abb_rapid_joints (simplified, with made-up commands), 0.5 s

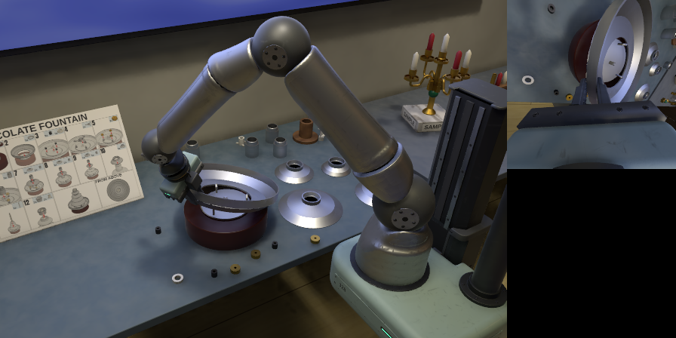R joints 41 36 -6 104 -29 53 35, 305 -415 177, -42 -21 -88, -76 -44 47, 17. Torso joints 505. Base. Camera 653 477 874, -42 -73 -54, -87 50 1
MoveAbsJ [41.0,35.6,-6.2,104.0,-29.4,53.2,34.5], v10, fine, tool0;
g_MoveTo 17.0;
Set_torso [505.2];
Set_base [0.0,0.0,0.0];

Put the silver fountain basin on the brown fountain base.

MoveAbsJ [34.2,43.4,-9.9,101.5,-34.6,55.6,43.0], v80, fine, tool0;
g_MoveTo 8.0;
